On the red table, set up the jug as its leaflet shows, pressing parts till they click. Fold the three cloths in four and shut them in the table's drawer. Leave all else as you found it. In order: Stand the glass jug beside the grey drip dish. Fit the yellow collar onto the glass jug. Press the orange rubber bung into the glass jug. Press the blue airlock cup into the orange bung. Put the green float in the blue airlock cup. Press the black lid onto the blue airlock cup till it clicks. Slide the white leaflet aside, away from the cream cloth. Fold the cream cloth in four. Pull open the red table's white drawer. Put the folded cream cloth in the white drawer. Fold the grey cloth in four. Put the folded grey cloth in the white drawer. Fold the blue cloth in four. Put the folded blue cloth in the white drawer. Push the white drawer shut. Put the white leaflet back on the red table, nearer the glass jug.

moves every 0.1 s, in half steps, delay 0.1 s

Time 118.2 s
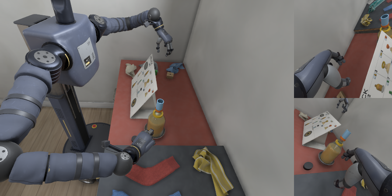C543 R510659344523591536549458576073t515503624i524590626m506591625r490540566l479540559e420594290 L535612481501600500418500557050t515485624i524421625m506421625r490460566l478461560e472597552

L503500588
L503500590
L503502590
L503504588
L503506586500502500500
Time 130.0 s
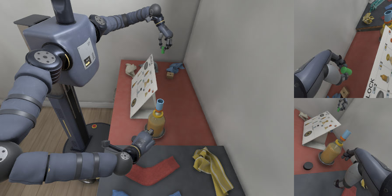C543 R510659344523591536549458576073t515503624i524590626m506591625r490540566l479540559e420594290 L536609489500600500418500557014t515470624i524441625m506440625r490457556l478458551e467595556

L495498412e568520451
L495496414
L496498416500498500500
L496498416
L496496418
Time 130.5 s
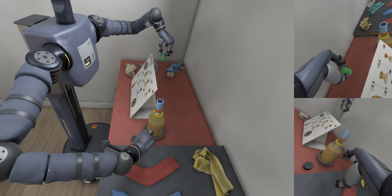C543 R510660344523591536549458576073t515503624i524590626m506591625r490540566l479540559e420594290 L535609465500600500418500557014t515470624i524441625m506440625r490457556l478458551e485601542

L496496420
L496498422
L494500424
L494502426500498500500
L495502428
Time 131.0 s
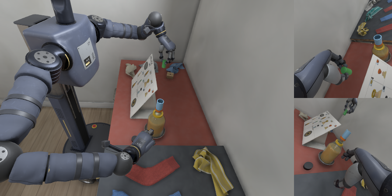C543 R510660344523591536549458576073t515503624i524590626m506591625r490540566l479540559e420594290 L534608443500600500417500556014t515470624i524441625m506440625r490457556l478458551e500602524

L495504430
L495506432
L495508436
L493510438500498498500
L493512438
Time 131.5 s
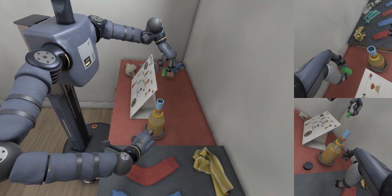C543 R510660344523591536549458576073t515503624i524590626m506591625r490540566l479540559e420594290 L533610425500600500417500556014t515470624i524441625m506440625r490457556l478458551e507602508

L493514440
L494516444
L494518448
L494520450
L494520452
